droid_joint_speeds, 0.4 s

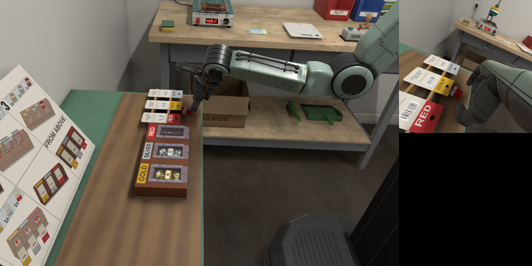R joints 5 21 77 -36 -85 93, 665 -169 58, 24 -1 -97, -7 -100 -1, 36, tips 20 18 138, 20 94 138, 7 52 90, -13 48 80. Torso joints 743. Base. Camera 635 721 613, 0 -80 -61, -100 -4 5

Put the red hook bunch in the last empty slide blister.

[0.03, 0.13, -0.29, -0.05, 0.08, 0.22, 0.68, 0.000, 0.000, 0.000, 0.000, 0.000, 0.000, 0.003, 0.000, 0.000, 0.000, 0.000, -0.003, 0.000, 0.000, 0.000, 0.000]
